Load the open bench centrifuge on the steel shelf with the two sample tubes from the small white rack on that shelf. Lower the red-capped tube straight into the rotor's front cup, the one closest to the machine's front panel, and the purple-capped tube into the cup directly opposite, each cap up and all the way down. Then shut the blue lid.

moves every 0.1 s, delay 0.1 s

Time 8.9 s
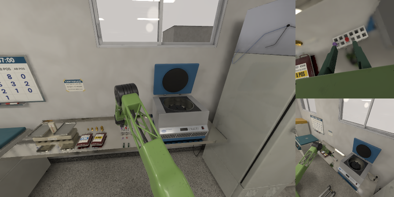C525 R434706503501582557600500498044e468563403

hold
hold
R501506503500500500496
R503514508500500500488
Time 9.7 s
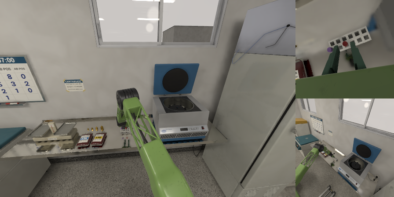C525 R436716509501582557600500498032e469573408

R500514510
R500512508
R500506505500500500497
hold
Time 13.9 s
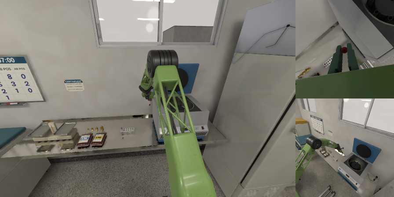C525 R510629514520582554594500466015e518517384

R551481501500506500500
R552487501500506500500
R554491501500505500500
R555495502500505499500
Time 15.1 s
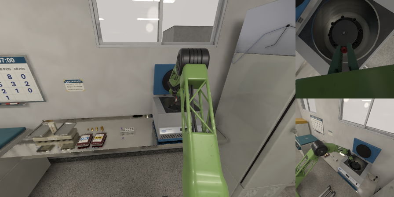C525 R580626516531582548584501445015e552517386

R527538501
R518529501
R511518500
R505508499
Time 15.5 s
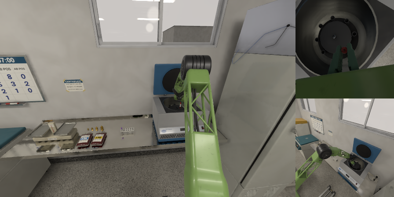C525 R592642516532582547583500444015e559524392

hold
R500500500
hold
R500501500
R499508499
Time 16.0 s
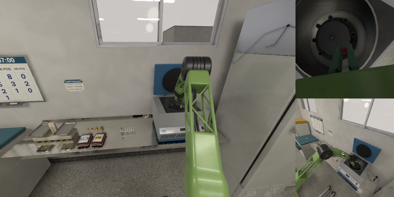C525 R594644516532582548583500444015e560525393

R499515499
R499519499
R499519499
R500519500
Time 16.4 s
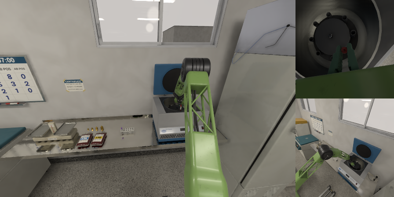C525 R594649516532582547583500444015e560527395

R500518500
R500517500
R500516500
R500514500
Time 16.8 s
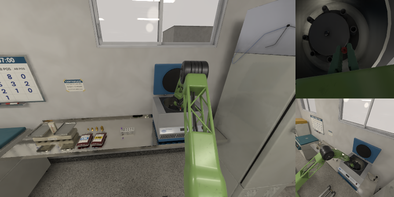C525 R593657516532582547583500444015e560531398

R500510500
R500505499
hold
hold
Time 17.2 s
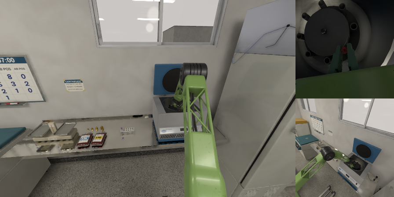C525 R593662516532582548583500444015e561533400

R500500500
R500500500500500500515
hold
hold
hold
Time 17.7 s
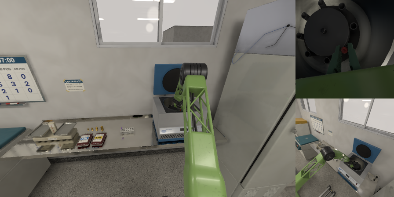C525 R593662515532582548583500444024e561533400

hold
hold
R499491499
R497481498
R492472496501499500500
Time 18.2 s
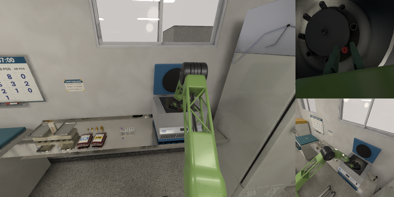C525 R593660515532582548583500444030e561532399

R485469496501498500500
R472468497502496500500
R460469498503495500500
R453472498503494499500
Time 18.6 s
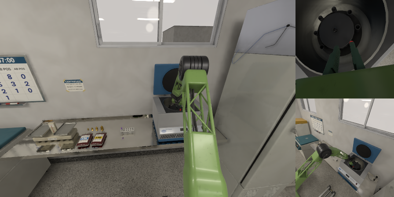C525 R584646514530581551586501448030e556524392

R451477497504492499500
R449483496505491499500
R448488495505491499500
R450493496504491499500
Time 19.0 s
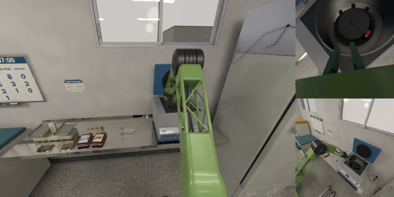C525 R561636512525576560591503459030e545516386

R454497496504492500500
R457499497504492500500
R459499496504492500500
R460499496504492499500
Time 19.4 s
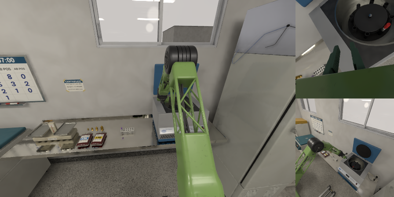C525 R541635511517572567596504471030e536513382

R460500496504492499500
R460500497504493500500
R459501496504493500500
R455504495504492499500
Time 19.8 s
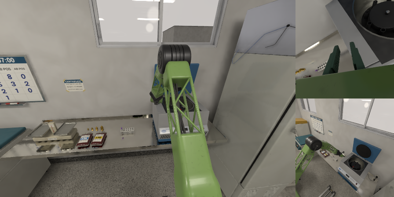C525 R523635509510568573598504482030e528512380

R449508495504491499500
R448513495504491499500
R449517495504492499500
R450521495504493500500
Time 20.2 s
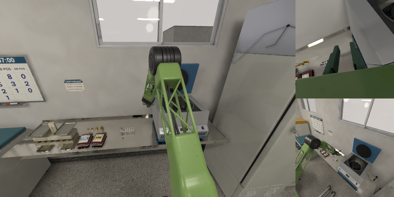C525 R501639507501563578600503496030e518514381

R451525494504494500504
R454527495503494500500
R455530495503494500503
R458533495503495500500
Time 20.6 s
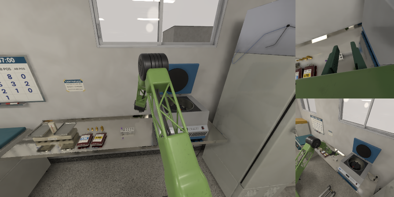C525 R479651504494559581600503505035e506521385

R459536495502496499500
R461537495502497499500
R463539495502497500504
R465540496501497500500
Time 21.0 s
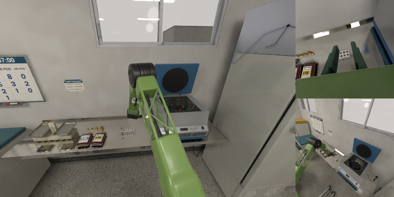C525 R461667502490556582599501511037e493532391

R466541496501498500500
R466541495501498500500
R466541495501498500503
R466541496502498500500
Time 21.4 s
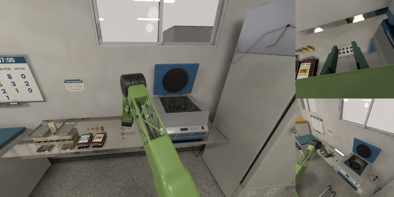C525 R446685500487555583599501514041e480547398

R466541496502497500500
R467539495
R471535496501498500500
R477528496
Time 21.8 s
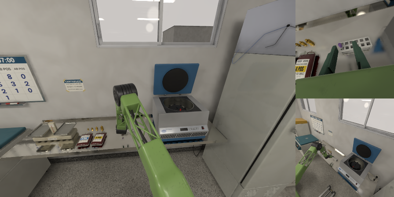C525 R431703499485554583598501517042e467563402

R486518498501499500503
R493508499500499500503
hold
R500500500500500500500
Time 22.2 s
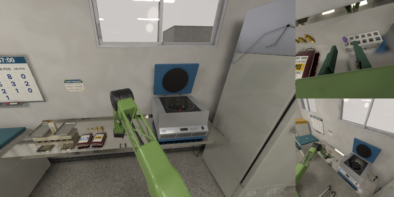C525 R425710498484553583598500519045e461572403

hold
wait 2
R498505506500500500495
R497510513500500500487
R496515520
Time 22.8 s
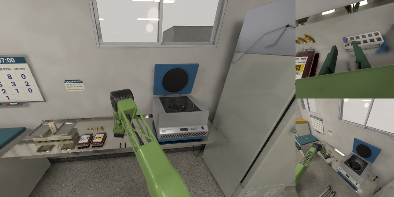C525 R425711500484553583598500519039e461573404

R496515524
R496515522
R497512518
R497509514
